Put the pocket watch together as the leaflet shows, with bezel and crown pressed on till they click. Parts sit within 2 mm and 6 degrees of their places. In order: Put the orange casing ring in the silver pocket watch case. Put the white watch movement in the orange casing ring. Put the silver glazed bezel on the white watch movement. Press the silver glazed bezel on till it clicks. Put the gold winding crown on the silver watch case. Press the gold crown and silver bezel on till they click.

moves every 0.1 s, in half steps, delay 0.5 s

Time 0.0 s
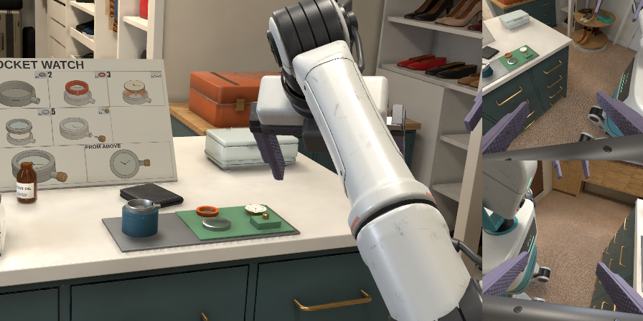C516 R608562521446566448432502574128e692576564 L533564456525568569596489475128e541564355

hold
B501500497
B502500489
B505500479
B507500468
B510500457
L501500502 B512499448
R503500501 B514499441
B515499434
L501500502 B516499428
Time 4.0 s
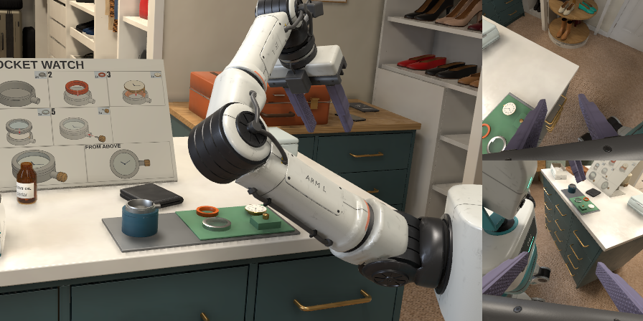C516 R663562536425566507512502599128e751576500 L543575564540578548588481458060e500560468

L429536542484444504500e504478552
L428536540484442504500e510474556
L430536540485442506500e511476565
L432536539485442506500e517474569
L431538537485444506500e516480576
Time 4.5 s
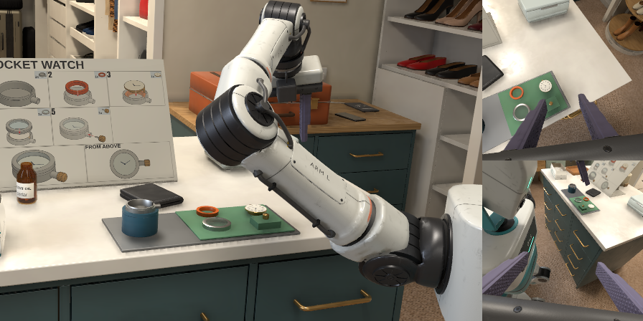C516 R663562536425566507512502599128e751576500 L523586575508586550598483512060e501555473

L433542536487448505500e515490578
L436550535489456505500e504508574
L447558530494474502500e489522552
L460564523e481526527
L477554514e484520509
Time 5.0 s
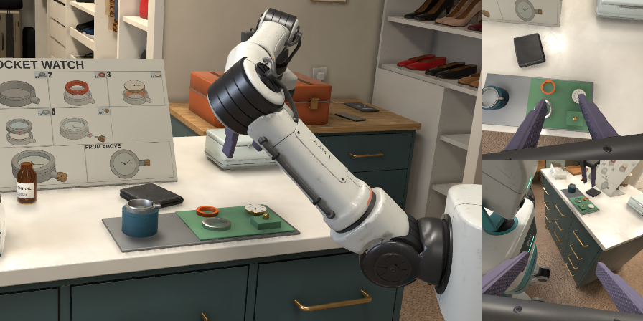C516 R663562536425566507512502599128e751576500 L504596586481593532577493563060e504548489

L493538505e490514502
L500518500501500502500e495508498
L500506500
hold
hold
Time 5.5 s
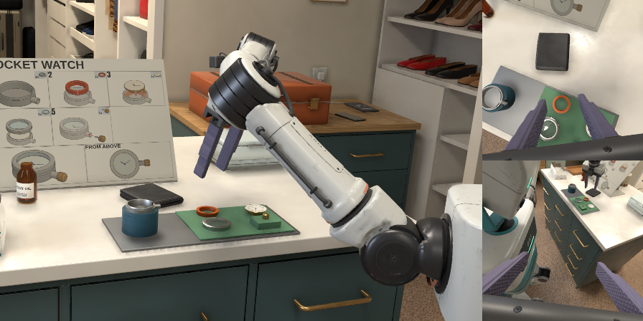C516 R663562536425566507512502599128e751576500 L490611594473594519558500581060e504551506

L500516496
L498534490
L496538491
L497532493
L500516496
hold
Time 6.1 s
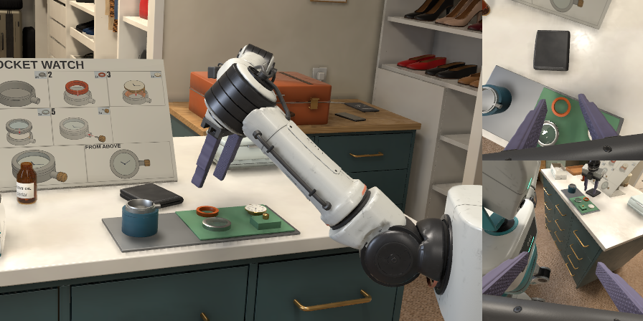C516 R663562536425566507512502599128e751576500 L490614594472594520558500581060e502553506

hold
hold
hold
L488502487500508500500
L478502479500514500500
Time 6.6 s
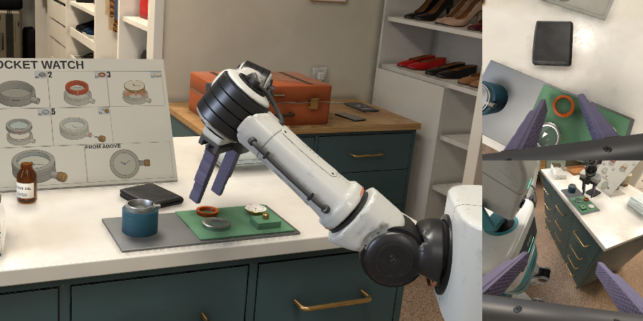C516 R663562536425566507512502599128e751576500 L489622593472594520558500581060e500555504

L476500478500514500500
L482500482500512500500
L489500489
hold
hold
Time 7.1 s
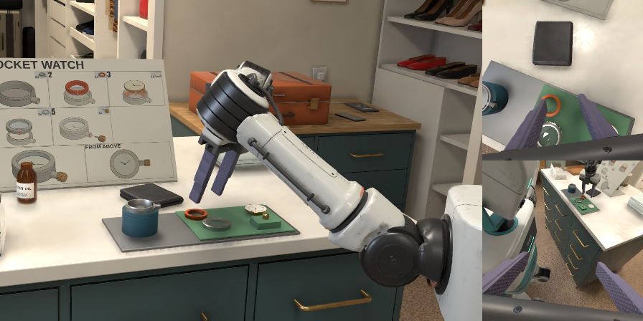C516 R664562536425566507512502599128e751576500 L488622592472594521560500580060e499556503

hold
L499512498
L498524496497500499500
L498530496
L499526498
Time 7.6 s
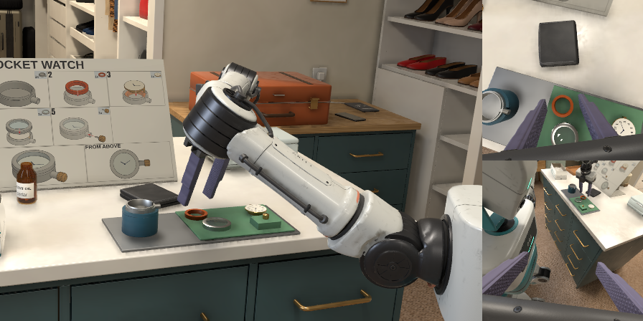C516 R663562536425566507512502599128e751576500 L484622588474594523567500575060e496560497

L500518500
L500510500
L500506500
hold
hold
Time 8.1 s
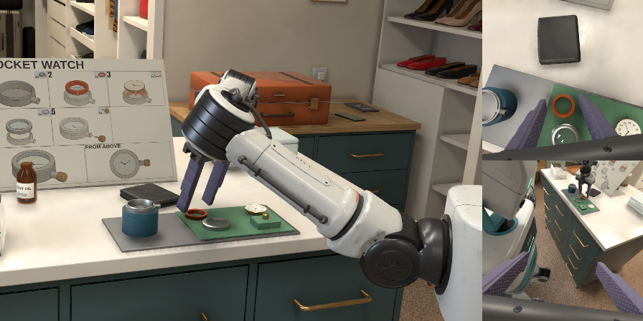C516 R663562536425566507512502599128e751576500 L484626587475594522567501575060e495561497

L500500500500500500481
hold
hold
hold
hold
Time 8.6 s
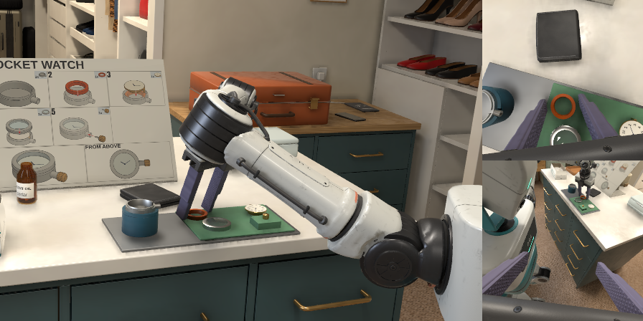C516 R663562536425566507512502599128e751576500 L484629587475594522567500575060e494562497

hold
L500500500500500500495
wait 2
L500482500
L499460498
L497436497500498500500
L487422490500496500500
L461432468500496500500
L432450444500494500500
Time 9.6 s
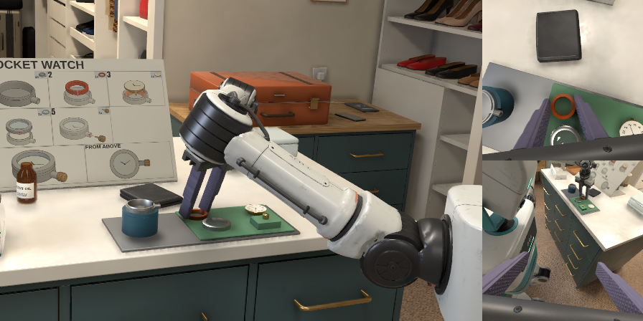C516 R663562536425566507512502599128e751576500 L484629587475594522567500575045e494562497

L416476431500494500500
L415494429498494501500
L426508440
L442516453499496503500
L467522472
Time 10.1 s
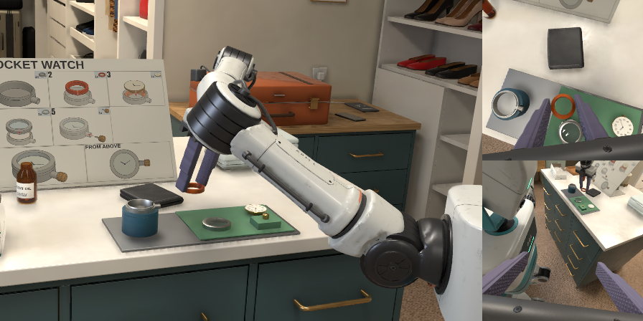C516 R664562536425566507512502599128e751576500 L480613584474594522565500576045e497558494

L487524490
L497516499
hold
hold
hold
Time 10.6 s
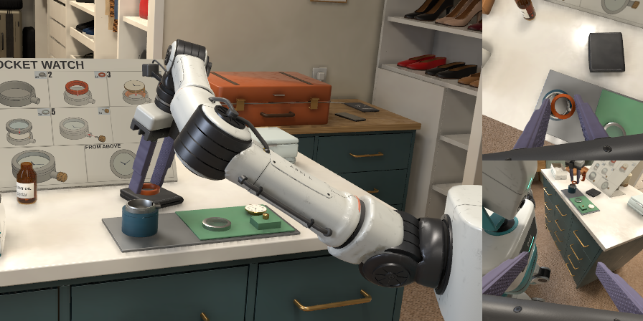C516 R663562536425566507512502599128e751576500 L460612567474594521562500579045e494564482

L502504499
L501506497
L499506498
L500506500
hold
L500502500500500500510
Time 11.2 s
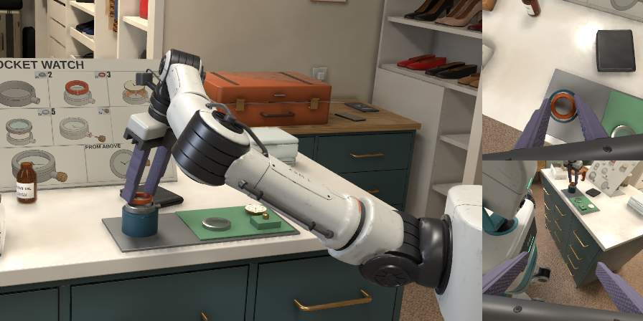C516 R663562536425566507512502599128e751576500 L458615566473594521561501579045e493565480

L500502500500500500507
hold
hold
hold
hold
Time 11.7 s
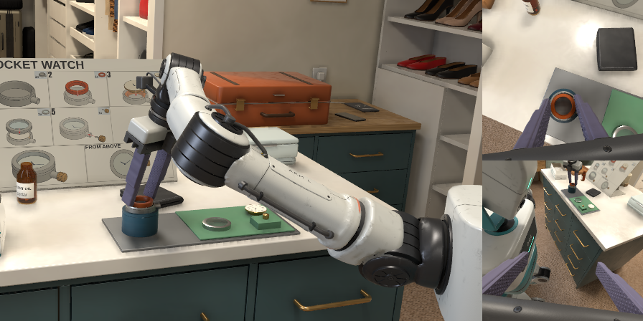C516 R663562536425566507512502599128e751576500 L458616566473594520561501579045e493565480

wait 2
L509480505500500500507
L522462512500498500500
L548468528500494500500
L576488544500492500500
L596502556500490500500
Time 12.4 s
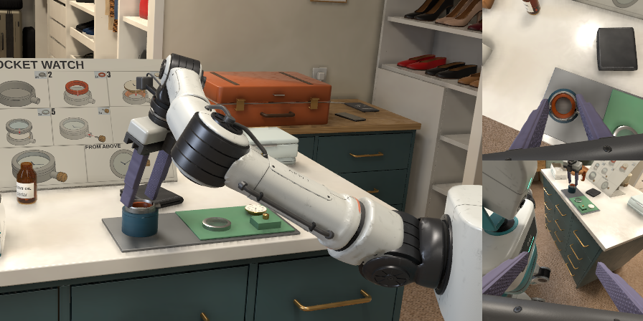C516 R663562536425566507512502599128e751576500 L458617566473594520561501579052e493565480

L605506561502488499500
L608506564501488497500
L609506566501488497500
L608506564502488499500
L605508561502490499500e546468576
